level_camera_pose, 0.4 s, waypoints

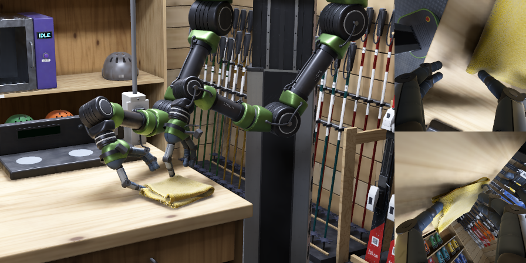R -142 618 1783, 75 65 12, 34 -54 77, 65, tips 0 -41 145, 12 41 146, -12 41 146. L -49 621 1883, 8 100 5, -58 9 -81, 66, tips 0 42 146, 12 -41 147, -12 -41 147. Camera 1561, 0 26 97, 100 0 0
R465655696575565512534446577065t500500500i500500500m500500500 L488655721508600505442509419066t500500500i500500500m500500500

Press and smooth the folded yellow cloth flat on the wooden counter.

R465655696575565513534446577066t500499501m500501500 L487654711494594533443524421066t500500499i500501500
